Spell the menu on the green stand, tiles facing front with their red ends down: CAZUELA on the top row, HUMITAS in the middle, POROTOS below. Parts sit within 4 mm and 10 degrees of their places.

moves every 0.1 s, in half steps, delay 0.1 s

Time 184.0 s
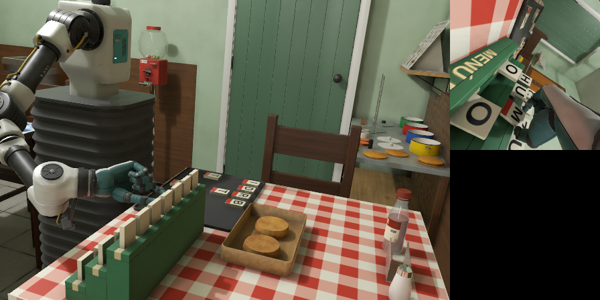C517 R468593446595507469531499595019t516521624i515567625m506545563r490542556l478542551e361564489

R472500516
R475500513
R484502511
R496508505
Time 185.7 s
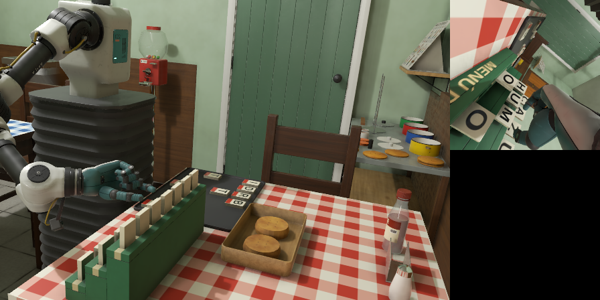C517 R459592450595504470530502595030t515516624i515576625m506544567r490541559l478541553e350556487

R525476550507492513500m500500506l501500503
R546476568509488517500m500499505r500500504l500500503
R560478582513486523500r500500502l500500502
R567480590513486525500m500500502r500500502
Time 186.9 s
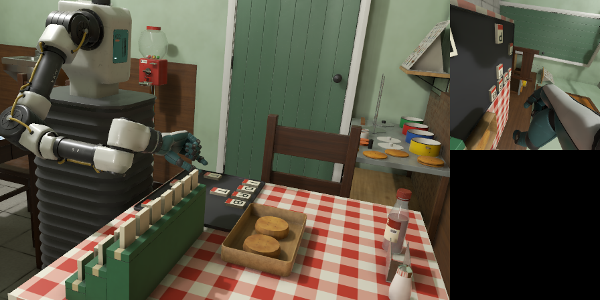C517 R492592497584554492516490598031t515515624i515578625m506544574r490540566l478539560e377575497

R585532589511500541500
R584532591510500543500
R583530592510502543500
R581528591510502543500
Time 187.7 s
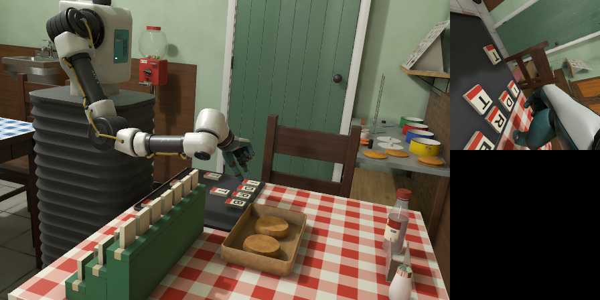C517 R523606532541591499525490596031t515515624i515578625m506544574r490540566l478539560e426576524

R564522597502504540500
R556524591502506537500
R540526576501506528500
R527528556500504520500
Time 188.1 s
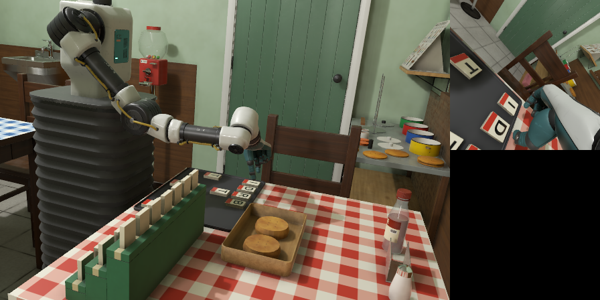C517 R533612549517599499530496595031t515515624i515578625m506544574r490540566l478539560e443564533

R511534534499502512500
R503534515
R499524504
hold
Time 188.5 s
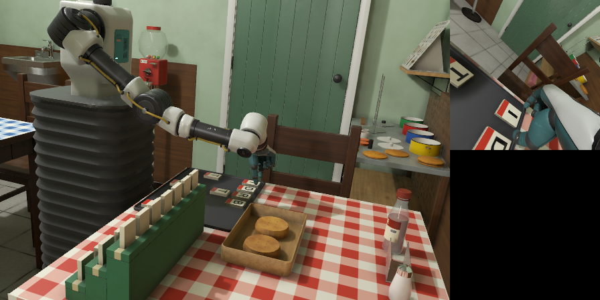C517 R534618553512599498531498595031t515515624i515578625m506544574r490540566l478539560e448560534

hold
hold
hold
R498510503t500505500i500495500
R496522502501500498500
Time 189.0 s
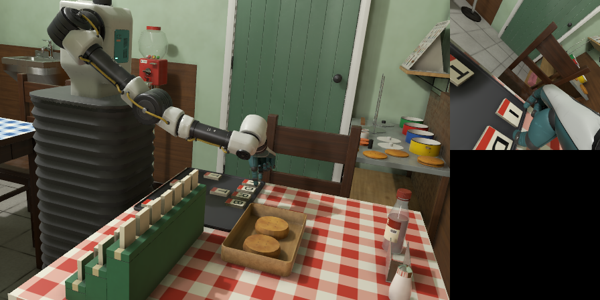C517 R534619553512599498531498595030t515516624i515577625m506544574r490540566l478539560e448559534

R496518502t500505500
Rt500504500i500495500
R498500503t500504500
Ri500496500
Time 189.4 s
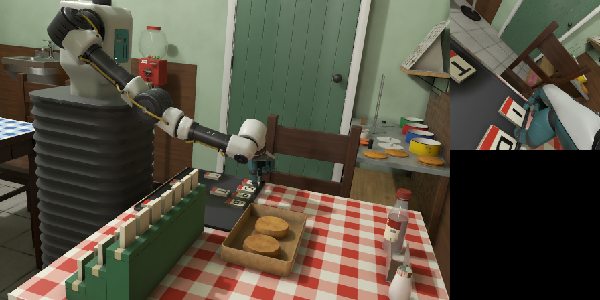C517 R534622553513599499531497595023t515520624i515571625m506544574r490540566l478539560e448559534

Rt500504500i500495500
Rt500505500
Rt500503500i500498500
Rt501510498i501492498m500500498r500500498l500501498
Rt501516496i502486496m500500497r500500497l501500497
R498492503t501518495i502484495m500500497l501501497
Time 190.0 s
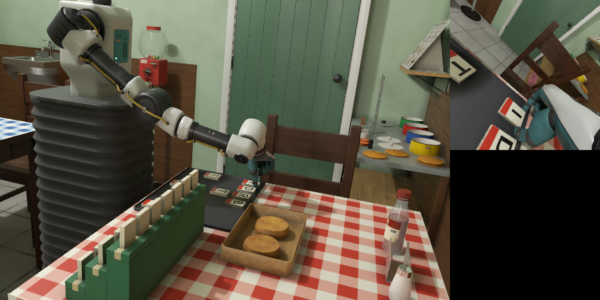C517 R534622553513599498531498595020t515521624i515568625m506544573r490540565l478539559e448559534

R497478500t501519496i502483496m500500497r500500497l501501497
R493464492501500496500m500500497r500500497
R484462475500498490500t502518496i503483495m500500497l500500498
R466464453503496482500t502514497i503485496m500500497r500500497l500500498
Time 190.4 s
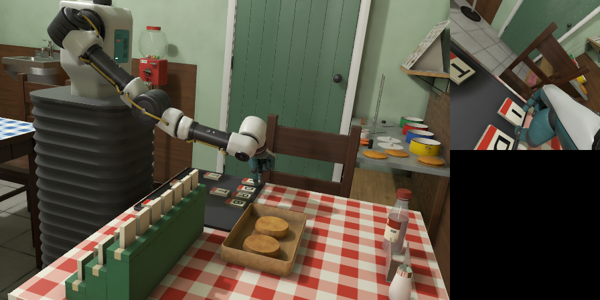C517 R534618552514599499531497595018t515523624i515568626m506544569r490540561l479540555e445563534

R450464431504496475500t502516496i503483495m500500497l500500498
R435464417503496470500t502517496m500500497r500501497l500501498
R426464412501494466500m500500497l500501498
R419464415500494464500r500501498l500501498
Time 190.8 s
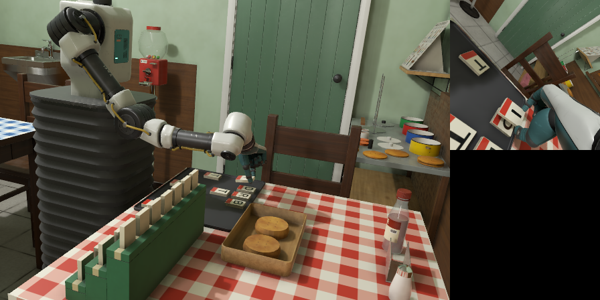C517 R525611538531595501527490596018t515523624i516568625m506544565r490541558l478541553e429575526

R418464416500496464500
R419464419500496467500m500501498r500501499l500501499
R420464417500496467500
R418462416497496468500
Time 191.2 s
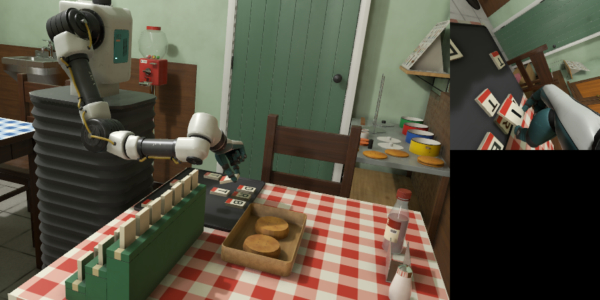C517 R510604522552585503521484596018t515523624i516568625m507544563r490542557l478542551e408581514

R420460417497496468500r499501499
R423458417498496470500
R423458417498498470500
R424458415498498470500
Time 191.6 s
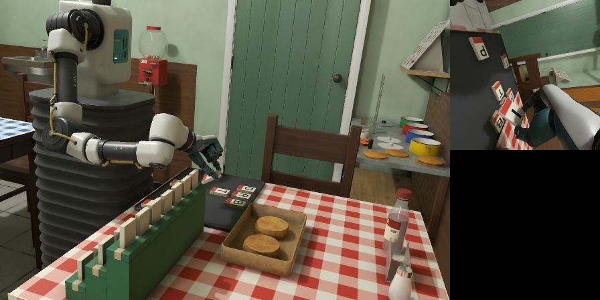C517 R495596506568573504515481597019t515523624i516568625m507545562r490543556l478542551e387577499

R424458415495498471500
R426456412495498471500
R429456412494500472500
R434462406494502472500
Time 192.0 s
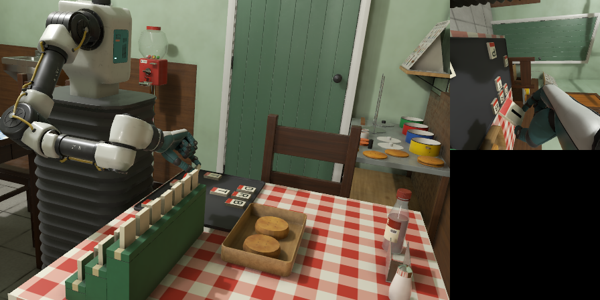C517 R481588490581559504509481598019t515523624i516568625m507545562r489543556l478542551e368565487

R439470402491506473500
R444482396489508471500
R448492394488512470500
R448500391485516471500
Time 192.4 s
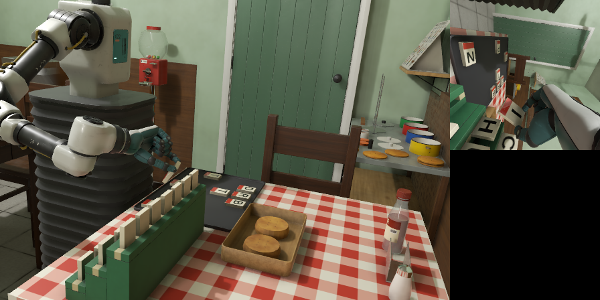C517 R470583471590543499508485598019t515523624i516568625m507545562r489543556l478542551e357550480

R449506392483520469500
R453508398481522470500
R460508408481522472500t503518496i501483495
R470508424483522477500
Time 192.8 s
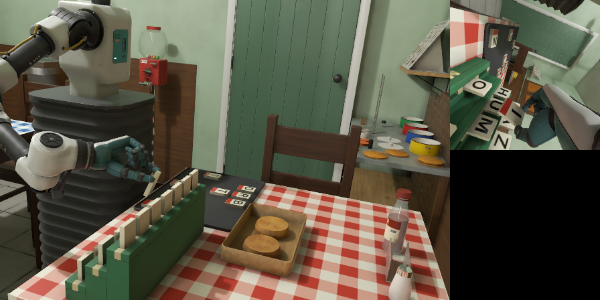C517 R461583450596524484518492598019t515523624i516568625m507545562r489543556l478542551e353546479

R481508440486520482500
R496510456490514487500
R509510469493510492500t500512497i502489497
R520518480t500508499i501493499
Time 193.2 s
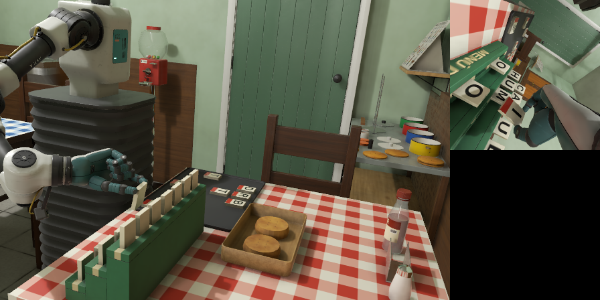C517 R458585438596510472528498596019t517523624i515568625m507545562r489543556l478542551e356553482

R528524486498502499500m500500501
R528522494i501492498
Rt499508499
hold
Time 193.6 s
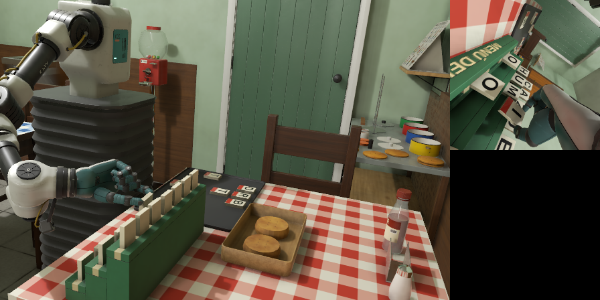C517 R463589435595509471529498596020t516522625i515569625m506545563r489543556l478542551e364560484

hold
Rt500509498l501499501
hold
R502502504
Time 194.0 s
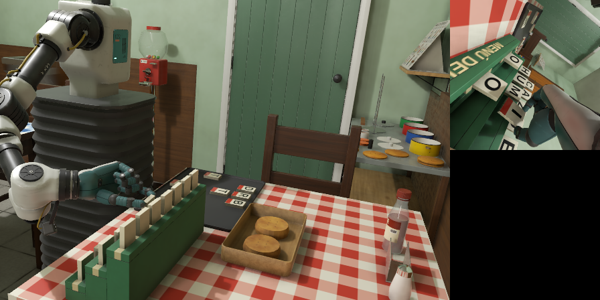C517 R463590435595509471529499596020t515522625i515568625m506545563r489543556l478542551e364560484

R503510502499502504500
R506514499
R509508492
R508504493497500498500
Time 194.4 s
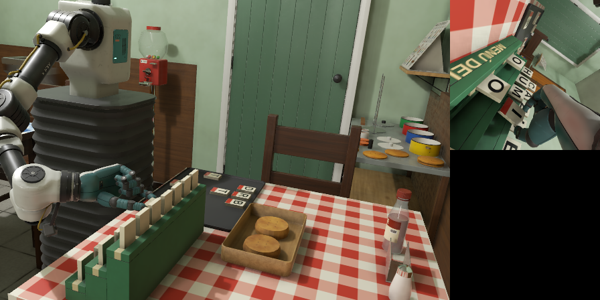C517 R463592435595511470530499595020t515522624i515569625m506545563r489543556l478541551e366562485

R502504501486498492500
R487506513483498489500
R475502516
R472498516
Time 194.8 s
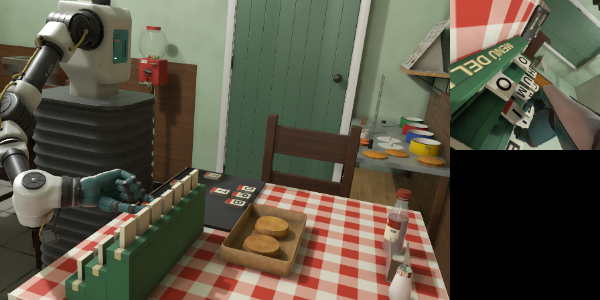C517 R463593435595504470530505595020t515522624i515568625m506545563r489543556l478541551e366563486

R480500512t500510498i502490498
R491504508
R500512503l500501499
R504514501
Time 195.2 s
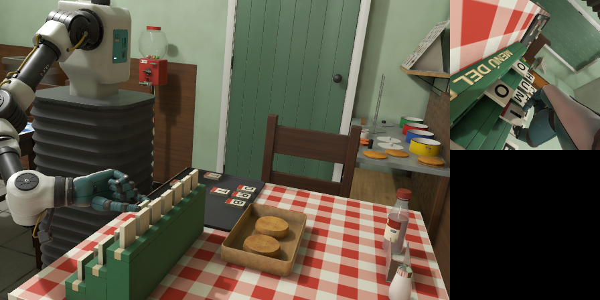C517 R459594437595503470530505595019t515522624i515568625m506545563r489543556l478541551e363562486

Rt500508498i501492498
hold
Rl501499501
Rr500500501
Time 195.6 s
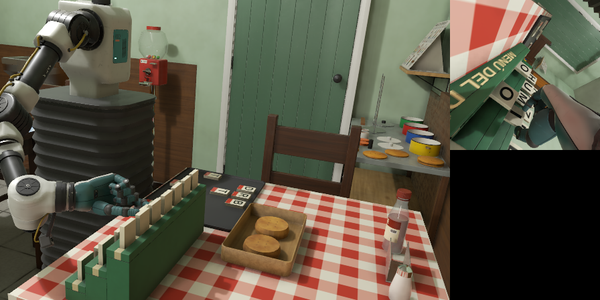C517 R460596436595503470530505595020t515522624i515568625m506545563r489543556l478541551e365564487

Rt501506499i501494499
Rt500502500i500498500r500500499l500501500
R498494503t500499500i500501500r500500499
R492490507t500497500i500503500l500501499
R487484507t500495500i500505500
R477476510t500493500i500508500m500499505r500500503l501498502
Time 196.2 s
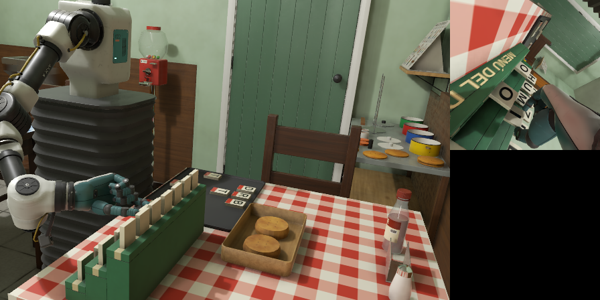C517 R459595437595504470530505595023t515520624i515571625m506545563r490542556l478542551e362562486

R471470515t500496500m500500506r500499504l501497504
R476476527502498501500m500500506r500498507l500498504
R488486541503494502500m500500506r500500504l501498504
R507498563505490504500m500499505r500500504l501499505
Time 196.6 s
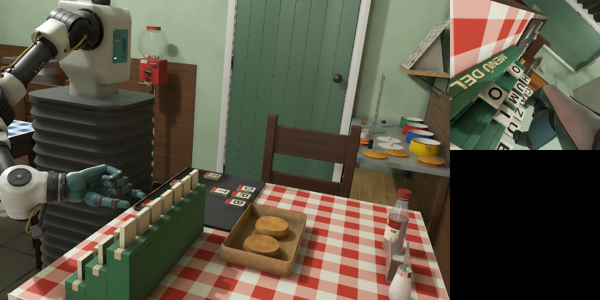C517 R455592440596504471529505596031t515515624i515578625m506544569r490541561l478540555e353555485

R519508583508486506500r500500502
R530516599511484509500r500500502
R537518609511482511500r500500502
R541516613512482514500
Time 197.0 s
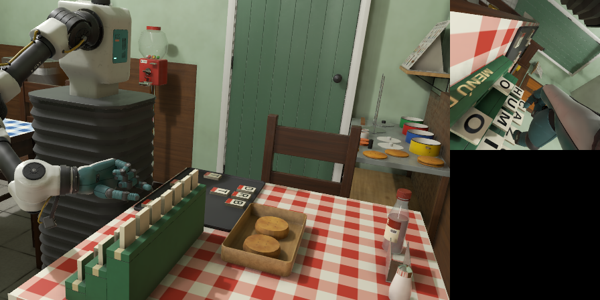C517 R458594456597510480520500598031t515515624i515578625m506543574r490541564l479539559e351558488

R546512614513484515500r500499501
R551508610514484518500r500499501
R557504605511486521500
R564506600512488527500
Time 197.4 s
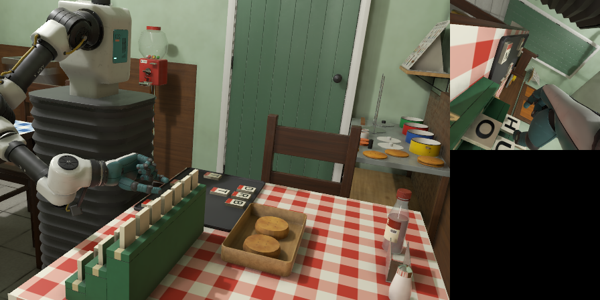C517 R467597478597522491510494599031t515515624i515578625m506543574r490540566l479539559e354566494

R568512588513490533500
R570518577513494538500
R567524564514498541500
R561524555512500543500
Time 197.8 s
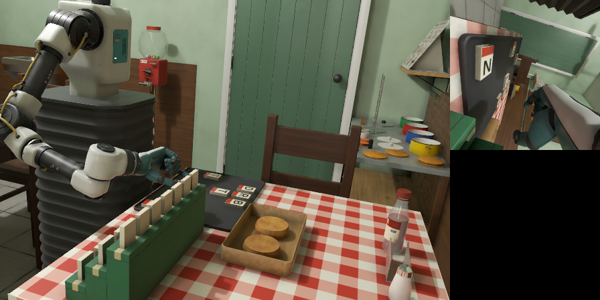C517 R480601495591542499507488599031t515515624i515578625m506543574r490540566l479539559e367576500

R556522551510500543500
R550514549508502545500
R545510550507504543500
R539506548507504543500
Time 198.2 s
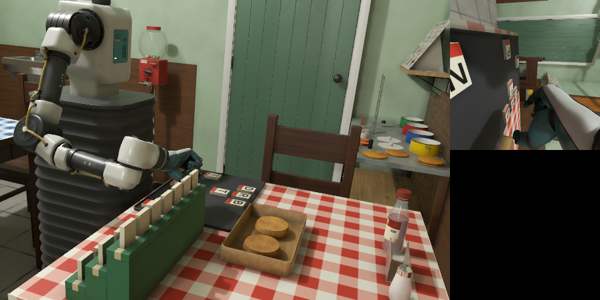C517 R490606505575566501513484598031t515515624i515578625m506543574r490540566l479539559e382580504

R538504549507504543500
R534502547504504544500
R534500547504506544500
R533498546504506544500
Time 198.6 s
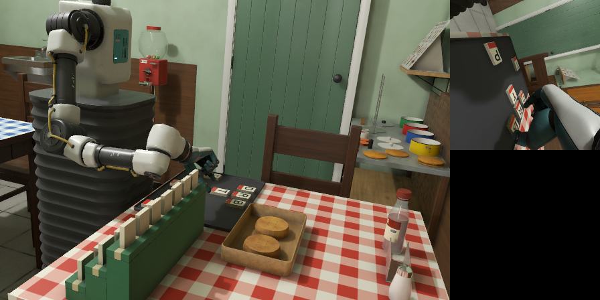C517 R496609514554584502520486597031t515515624i515578625m506543574r490540566l479539559e398582509

R532498543504504544500
R531498539505504542500
R530500536505504542500
R531502535505504542500
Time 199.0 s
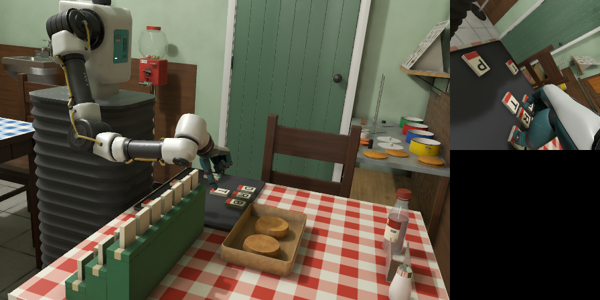C517 R502610521528596503527489596031t515515624i515578625m506543574r490540566l479539559e414579515

R531504532505502542500
R529506528505502539500
R526508525505502536500
R520512523502502530500
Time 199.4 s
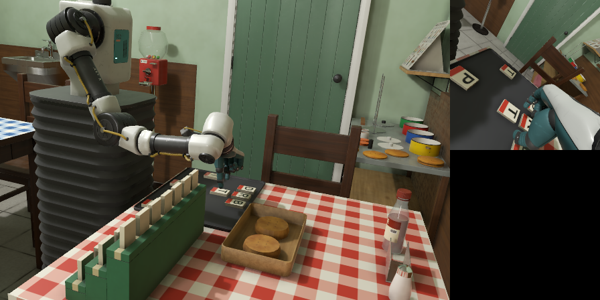C517 R507612527500600506531494595031t515515624i515578625m506543574r490540566l479539559e430571519

R514516518502502524500
R506526512
R502532507499500507500
R499524504
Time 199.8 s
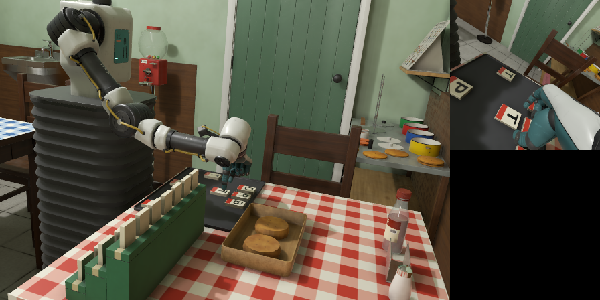C517 R509616530486599508532497595031t515515624i515578625m506543574r490540566l479539559e436567520

R500508503
hold
hold
R499510504t500505500i500495500
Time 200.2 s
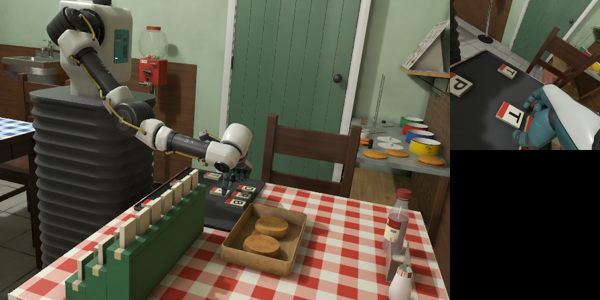C517 R509619530485599507532498595031t515515624i515578625m506543574r490540566l479539559e437567520

R499522504
R499520504i500495500
Rt500504500i500495500
Rt500504500i500495500
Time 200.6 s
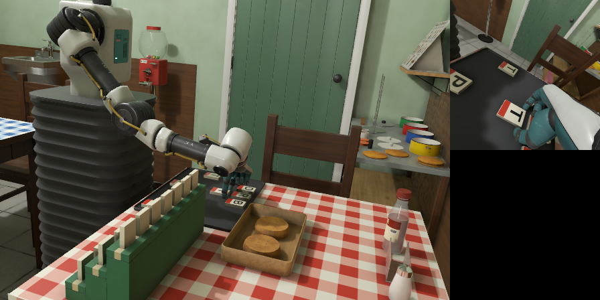C517 R509622530486599507532498595024t515519624i515573625m507543574r490540566l479539559e437566520

Ri500495500
Rt500505500i500495500
Ri500495500
Rt500504499
Rt500511498i501490497m500500498r500500498l500501498
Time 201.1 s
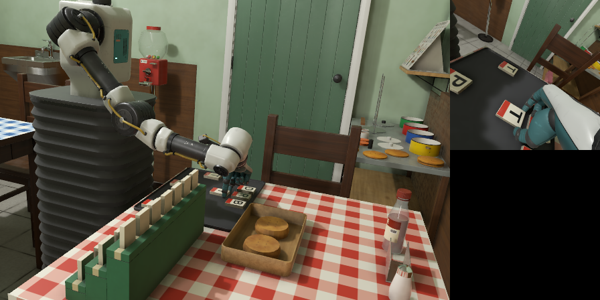C517 R509622530486599507532498595021t516520625i515568626m507543574r490540566l479539559e437566520

Rt500518496i502485495m500500497r500500497l501500497
R498490503t501519496i503484495m500500497
R497474500t501520496m500500497r500500497l501500497
R493458489501500496500t501517497i502487497m500500497r500500497
